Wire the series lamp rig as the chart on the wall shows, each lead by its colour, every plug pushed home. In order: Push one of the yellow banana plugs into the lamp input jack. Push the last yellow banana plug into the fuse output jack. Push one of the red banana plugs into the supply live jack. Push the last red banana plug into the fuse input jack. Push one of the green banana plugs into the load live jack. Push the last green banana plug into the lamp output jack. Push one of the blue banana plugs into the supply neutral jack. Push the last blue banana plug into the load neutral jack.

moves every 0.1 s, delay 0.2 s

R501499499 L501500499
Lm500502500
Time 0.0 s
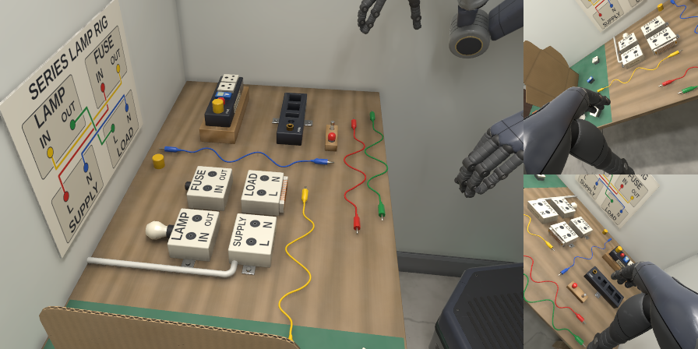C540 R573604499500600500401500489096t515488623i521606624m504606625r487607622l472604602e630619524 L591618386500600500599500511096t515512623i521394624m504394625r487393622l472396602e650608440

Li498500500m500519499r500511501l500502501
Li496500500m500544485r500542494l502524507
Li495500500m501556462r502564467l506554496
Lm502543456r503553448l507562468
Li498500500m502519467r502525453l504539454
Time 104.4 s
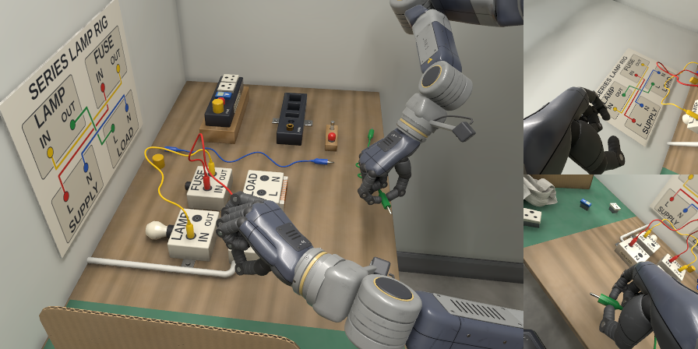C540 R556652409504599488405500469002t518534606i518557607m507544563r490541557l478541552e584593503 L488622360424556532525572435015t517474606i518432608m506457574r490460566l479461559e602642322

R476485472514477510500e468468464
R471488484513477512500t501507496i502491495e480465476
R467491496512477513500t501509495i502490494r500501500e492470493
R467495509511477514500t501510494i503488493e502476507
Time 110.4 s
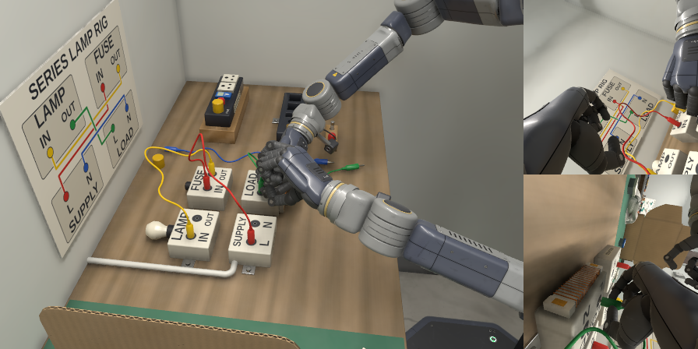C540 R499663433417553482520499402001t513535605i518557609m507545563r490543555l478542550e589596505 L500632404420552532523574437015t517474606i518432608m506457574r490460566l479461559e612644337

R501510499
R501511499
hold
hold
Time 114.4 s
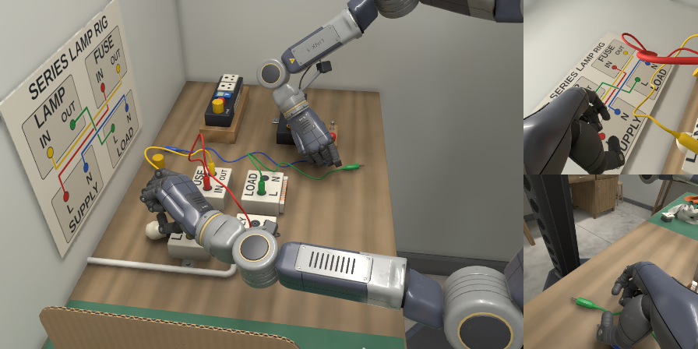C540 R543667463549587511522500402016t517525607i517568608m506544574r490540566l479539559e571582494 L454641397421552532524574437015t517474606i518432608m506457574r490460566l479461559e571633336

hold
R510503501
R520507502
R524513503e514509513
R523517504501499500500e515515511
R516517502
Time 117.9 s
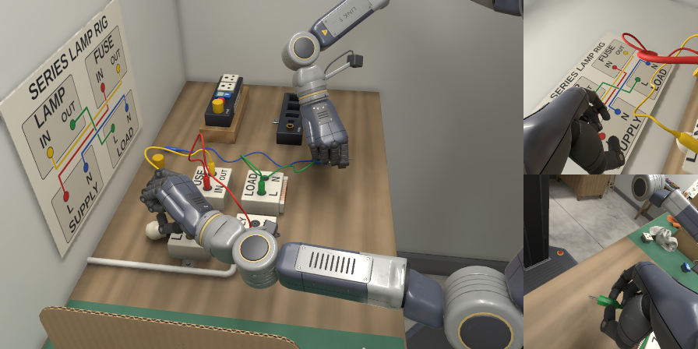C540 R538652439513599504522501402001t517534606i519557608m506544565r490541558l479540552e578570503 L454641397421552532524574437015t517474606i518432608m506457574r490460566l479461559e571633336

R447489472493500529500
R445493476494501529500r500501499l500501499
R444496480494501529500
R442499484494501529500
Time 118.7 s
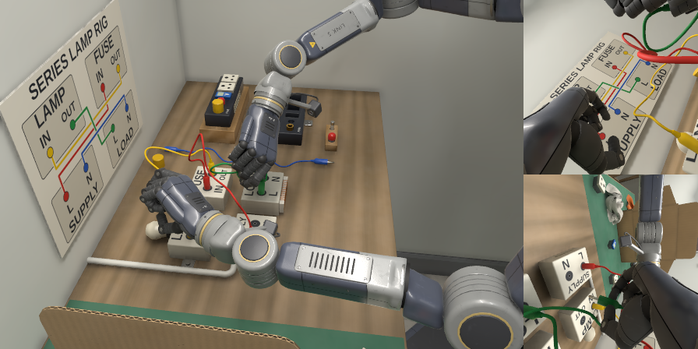C540 R486644418436576487520500402001t517534606i519557608m506545563r490542556l478542551e572583495 L454641397421552532524574437015t517474606i518432608m506457574r490460566l479461559e571633336

R463525495499500508500i504482488r500501500
R481528497
R496525499
R501514501
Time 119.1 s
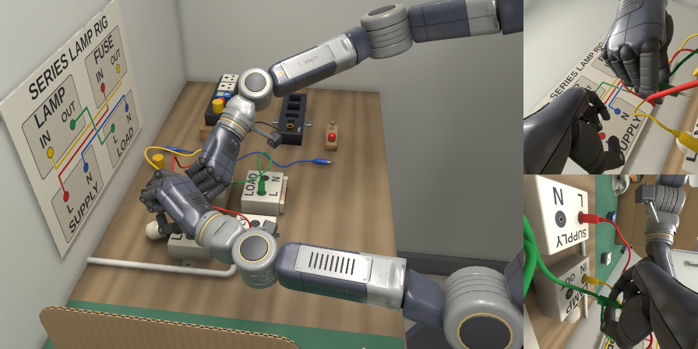C540 R466651414423562485520500402001t517534606i518557608m506545563r490542556l478542551e567599480 L454641397421552532524574437015t517474606i518432608m506457574r490460566l479461559e571633336

R502505501
hold
hold
hold
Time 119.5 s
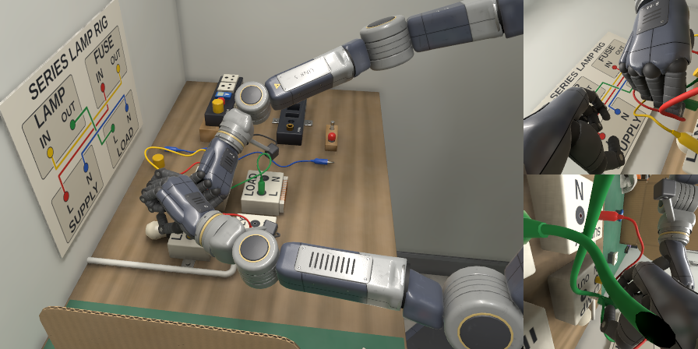C540 R465657414423562485519500402001t517534606i518557608m506545563r490543556l478542551e566603475 L454641397421552532524574437015t517474606i518432608m506457574r490460566l479461559e571633336

R500501500
R499502500
R500503500
R501502501
R502502500
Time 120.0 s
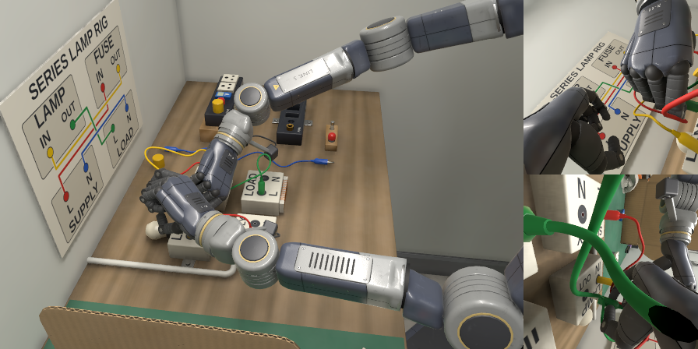C540 R465658414423562485519500402001t517534606i518557608m506545563r490543556l478542551e566603474 L454641397421552532524574437015t517474606i518432608m506457574r490460566l479461559e571633336

R502502500
R501502500
R501501500
R503500500
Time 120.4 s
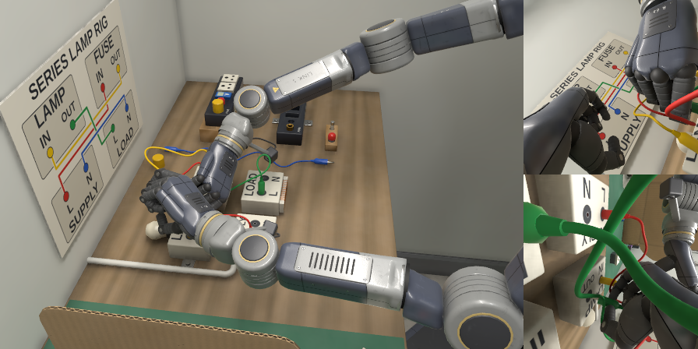C540 R465659414423562485519500402001t517534606i518557608m506545563r490543556l478542551e566604474 L454641397421552532524574437015t517474606i518432608m506457574r490460566l479461559e571633336

R505500501
R505500501
R505500502
hold
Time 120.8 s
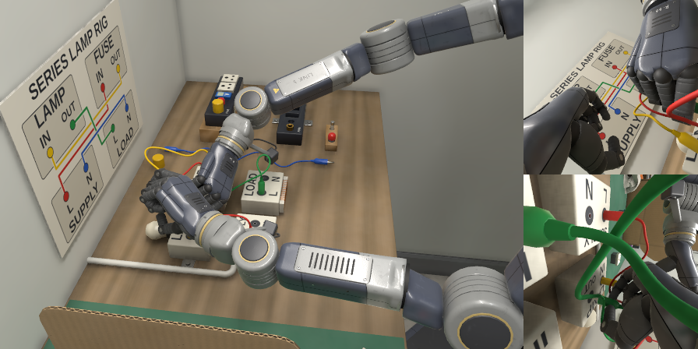C540 R465660414423562485519500402001t517534606i518557608m506545563r490543556l478542551e567604474 L454641397421552532524574437015t517474606i518432608m506457574r490460566l479461559e571633336

R503500501
hold
hold
hold
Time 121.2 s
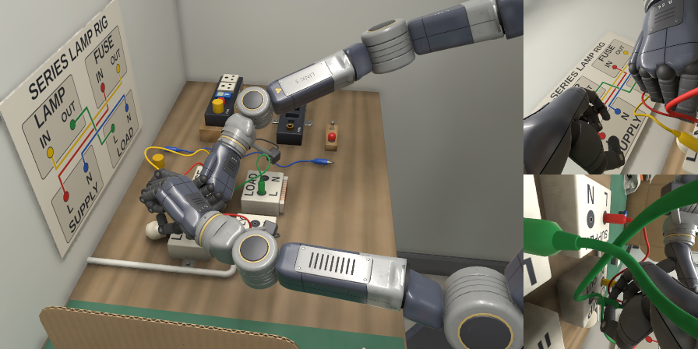C540 R466660415423562485519500402001t517534606i518557608m506545563r490543556l478542551e567604475 L454641397421552532524574437015t517474606i518432608m506457574r490460566l479461559e571633336

hold
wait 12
R502501500t504525483i506475481
R502504500t504527481i506474479
R502506500
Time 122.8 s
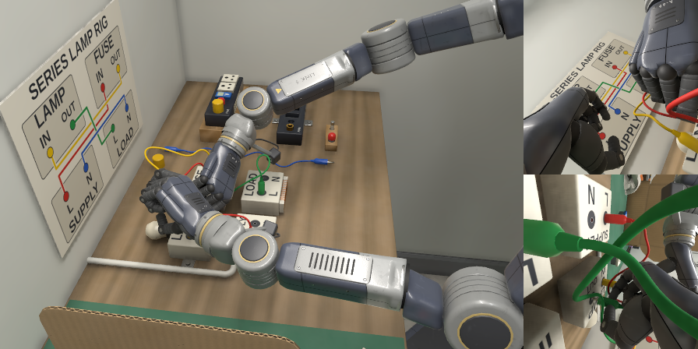C540 R466660415423562485519500402001t517534606i518557608m506545563r490543556l478542551e567605475 L454641397421552532524574437015t517474606i518432608m506457574r490460566l479461559e571633336

R502507500
R502508501t505527480i507473478
R502510501
R501511500
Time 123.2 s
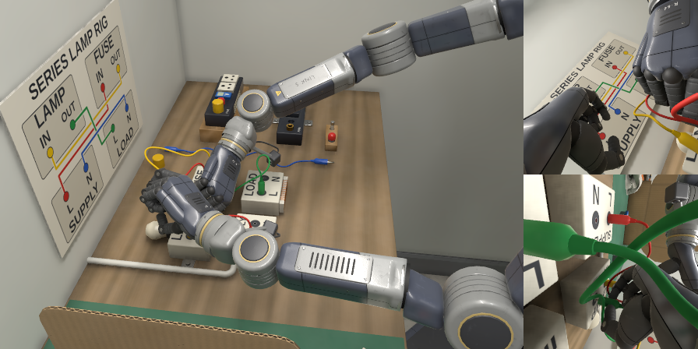C540 R466662415423561485519500402001t516535606i518557609m506545563r490543556l478542551e567606474 L454641397421552532524574437015t517474606i518432608m506457574r490460566l479461559e571633336

R501512500
R501512500
R501513500
R501514500
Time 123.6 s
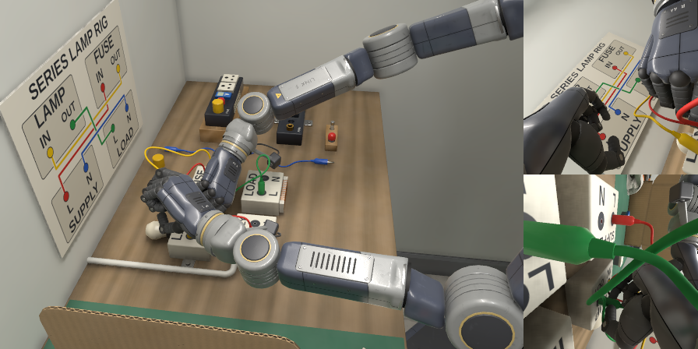C540 R467663415422561484519499402001t516535606i518558609m506545563r490543556l478542551e567606473 L454641397421552532524574437015t517474606i518432608m506457574r490460566l479461559e571632337

R501516499
R501516499
R501516499
Rt507525483
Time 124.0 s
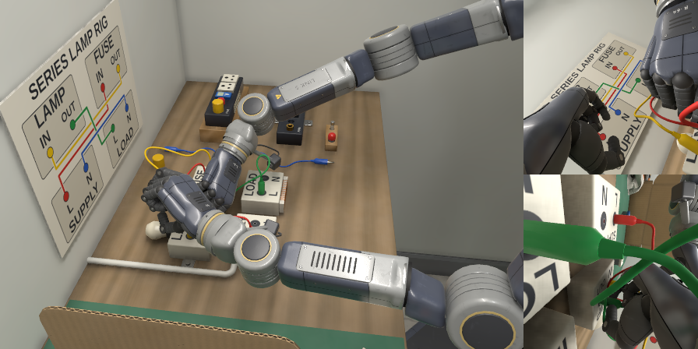C540 R466664415422561484519499402001t515536605i518558608m506545563r490543556l478542551e567607472 L454641397421552532524574437015t517474606i518432608m506457574r490460566l479461559e571632337

hold
hold
R504509500501500500500t507525484i507473479 L510501498
R505504501500500500500t505517492i504481487m500500502r500499502l501499502 L522501496
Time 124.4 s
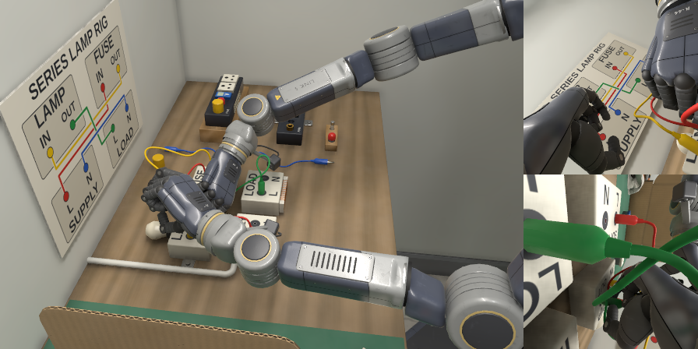C540 R466664415422561484519499402000t514536604i518559608m506545563r490543556l478542551e567607471 L454641398421552532524574437015t517474606i518432608m506457574r490460566l479461559e571632337

R505503500t504502500i501497496m500500506r500498507l501497504 L534501494
Rt503491503i499508499m500497509r500498506l500498506 L543498493
R504503500t503489503i499510499m500499508l500499504 L545498494
R503499500t502488503i498511501m500499504r500500503l500500502 L541499495e537511496
